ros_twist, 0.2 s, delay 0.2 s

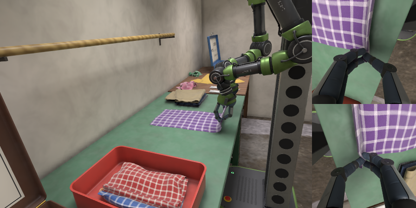R 202 -18 74, 24 0 -97, 97 3 24, 0, tips 0 -7 144, 12 3 146, -12 4 146. L 193 201 75, 24 0 -97, -97 -3 -24, 0, tips 0 6 145, 12 -4 146, -12 -3 145. Base. Camera 41 1173 521, 45 -83 -33, -89 -45 -10

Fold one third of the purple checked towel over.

right_twist: {linear: {x: 0.068, y: 0.001, z: 0.061}, angular: {x: 0.01, y: -0.21, z: 0.00}}
right_gripper: {position: 0.000}
right_thumb: {thumb_x: 0.000, thumb_y: 0.000, thumb_z: 0.000}
right_index: {index_x: 0.000, index_y: 0.000, index_z: 0.000}
right_middle: {middle_x: 0.000, middle_y: 0.000, middle_z: 0.000}
left_twist: {linear: {x: 0.066, y: 0.003, z: 0.061}, angular: {x: 0.03, y: -0.21, z: 0.00}}
left_gripper: {position: 0.000}
left_thumb: {thumb_x: 0.000, thumb_y: 0.000, thumb_z: 0.000}
left_index: {index_x: 0.000, index_y: 0.000, index_z: 0.000}
left_middle: {middle_x: 0.000, middle_y: 0.000, middle_z: 0.000}
cmd_vel: {linear: {x: 0.000, y: 0.000}, angular: {z: 0.00}}
